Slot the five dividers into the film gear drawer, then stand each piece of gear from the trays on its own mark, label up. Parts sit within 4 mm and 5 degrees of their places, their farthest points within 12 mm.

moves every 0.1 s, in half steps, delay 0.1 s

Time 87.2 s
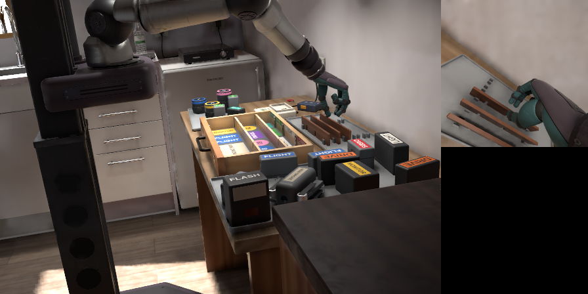C518 R578589590500600500599501517013t515533625i523561625m506561625r490540566l478539560e514498512

R501506502
R502516506e504522507
R502528506
R501534504
R501534502
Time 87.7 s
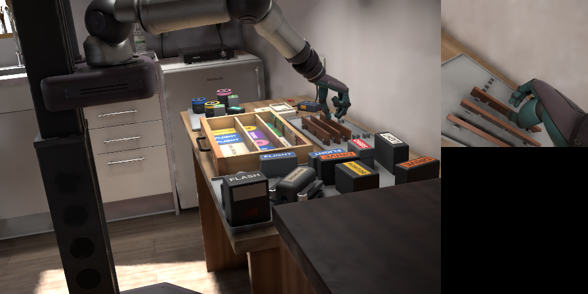C518 R579592591499600500599501517013t515533625i523561625m506561625r490540566l478539560e515502513

R498530501t500506500i500496500m500495500
R500522500
R498514501t500506500i500496500m500495500
Rt500501500i500496501m500494500
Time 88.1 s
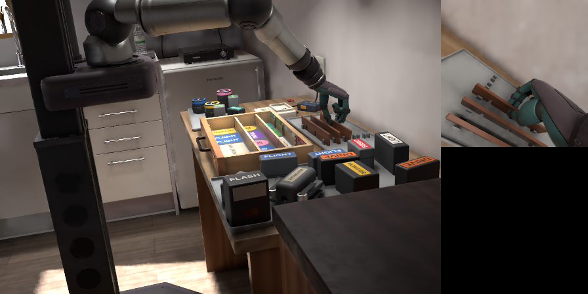C518 R579597591499600500599501517005t515537625i523558625m506556625r490540566l478539560e515504514

Ri500496500m500495500
Ri500495500m500499500
Rt501506498i500498499m500498498
Rt501510497i500498499m499497498r500500498l501500498
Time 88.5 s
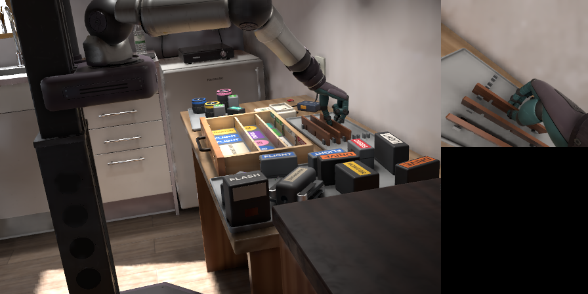C518 R579597591500600500599500517004t515535625i524554626m507554626r490540566l478539560e515504514

Rr500500497l501500497
R499498498i499497499
R499488498r500500497l500500497
R498474499r500500497
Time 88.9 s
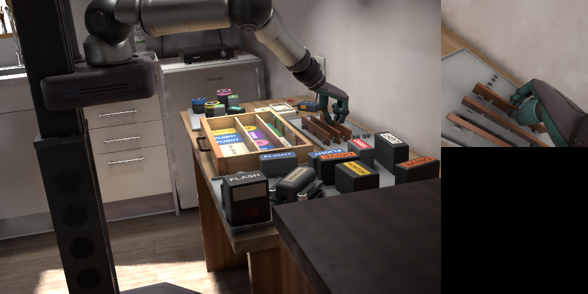C518 R579597591499600500599501517002t515537625i524555626m506555626r490540563l479539557e515504514

R496456499
R492442500501504498500m500496498r500501498l500501498e495466491
R480434504499512498500e497466497
R467432508499522498500
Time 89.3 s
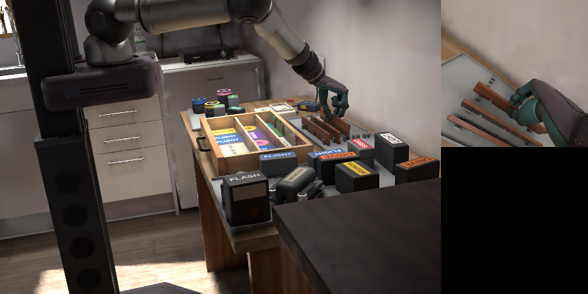C518 R579591591500600500599500516002t515537625i523555626m506555626r490540560l478540555e515501513

R452440514498532501500t501507498r500501499
R439452518498542499500
R423466523498550499500
R413474524498558499500
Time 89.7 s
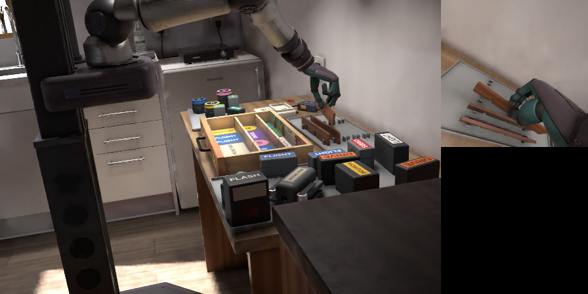C518 R570582594500600499600499495002t515537625i523555626m506554626r490542559l478540554e515494516

R402480527498566499500e515498566
R393482527496572499500e517508578
R386484530496578499500
R382484531494580500500
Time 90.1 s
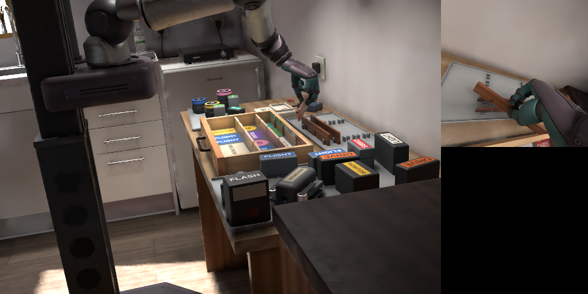C518 R555579598501600498592499460002t515537625i523555626m506554626r490542559l478540554e517494526

R380486531494582502500e510510603
R381486533494582502500e502488614
R382488533494580502500e495470616
R388490529494578502500e487458612
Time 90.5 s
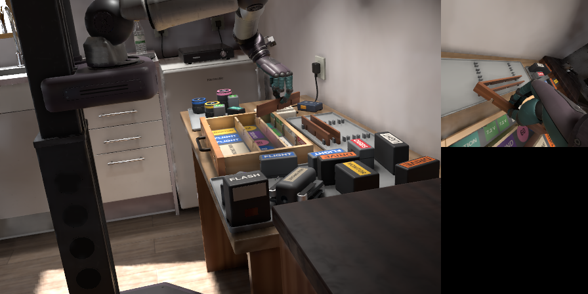C518 R537577603499600496567498426002t515537625i523555626m506554626r490542559l478540554e518493542

R393494527495572504500e483458603
R403498525497568503500e481462589
R413502522497560503500e479466577
R425506520499554502500e480472566
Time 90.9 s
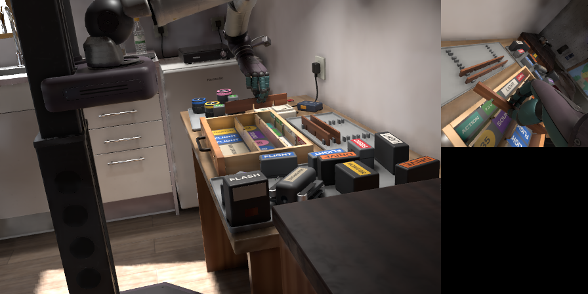C518 R522577607496600495536496407002t515537625i523555626m506554626r490542559l478540554e516487556

R440512516499542502500e482478553
R453516512499534502500e489492539
R468522505499522502500
R480524502501514502500
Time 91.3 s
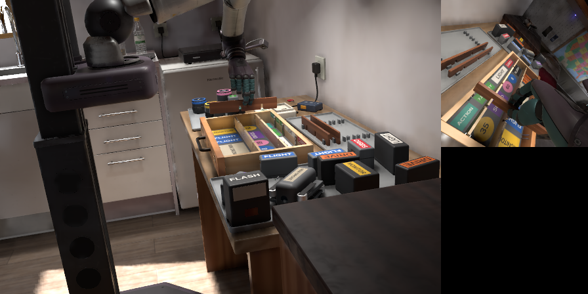C518 R513579610494600495517496402002t515537625i523555626m506554626r490542559l478540554e514485563

hold
hold
R498502499
Rt500507498i499496498
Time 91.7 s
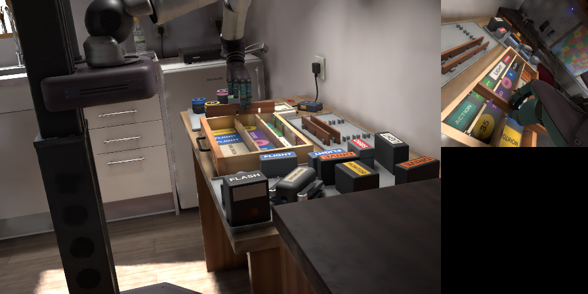C518 R512581610494600495514496401002t515537625i523555626m506554626r490542559l478540554e514486564

hold
hold
R498500501498498501500
R498502501494498502500
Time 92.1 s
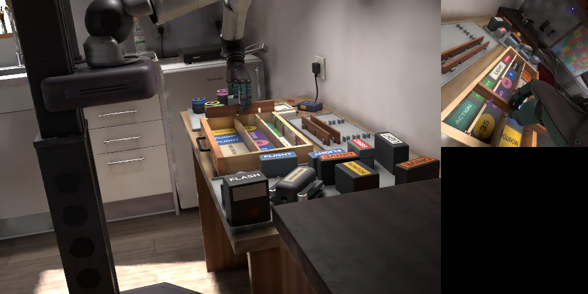C518 R512582610493600495514496401002t515537625i523554625m506554626r490542559l478540554e514486564

R499504502492496500500
R501506502492496500500
R500510500492496502500
R502514499
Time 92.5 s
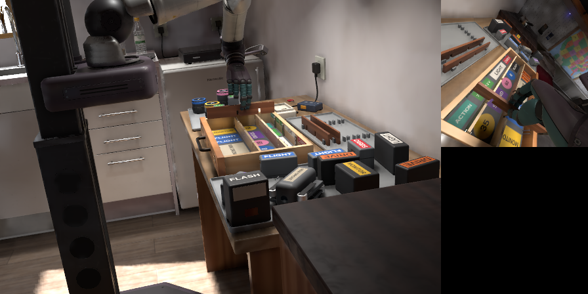C518 R512582610493599491516492402002t515537625i523554625m506554626r490542559l478540554e513487566

R502514499497498505500
R504514499
R501510498499500504500
R501506498
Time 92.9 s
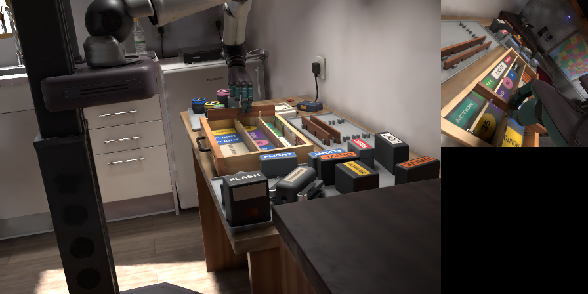C518 R513585610491599489517491402002t515537625i523554625m506554626r490542559l478540554e513490568

R504502499
R504502499500500500500
R502502499501500496500
R499504498502500493500
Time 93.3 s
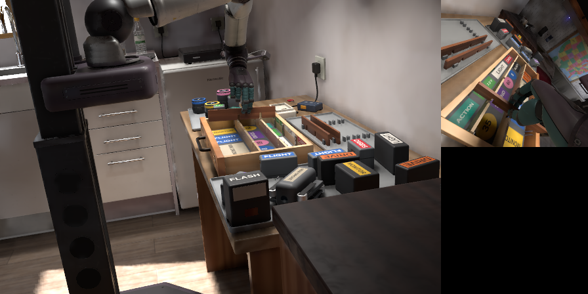C518 R513586610490599489517491402002t514537625i523554625m506554626r490542559l478540554e513491568

R498506499502500491500
R497506497501500489500
R497508497501500489500
R497508497501500489500
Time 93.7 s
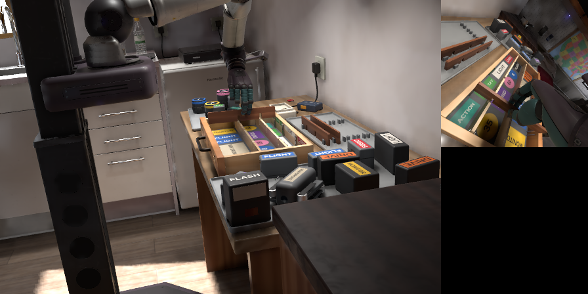C518 R513587610495599490516490402002t514537625i523554625m506554625r490542559l478540554e513490569

R495506497503500489500
R495506497503500489500
hold
hold
